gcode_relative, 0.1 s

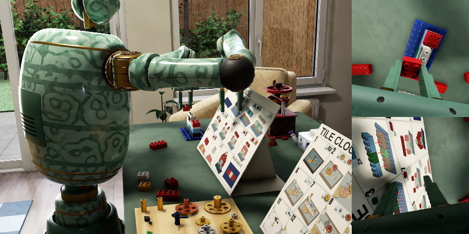R 424 -320 210, -1 0 -100, -87 49 1, 49. L 536 48 131, -1 1 -100, 91 -41 -2, 30. Base. Camera -540 -1223 560, 60 75 -27, 77 -63 -4

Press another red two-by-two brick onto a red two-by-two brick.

T2 G91 G1 X16.8 Y9.0 Z-2.2 A0.0 B0.1 C-1.8 S20.6
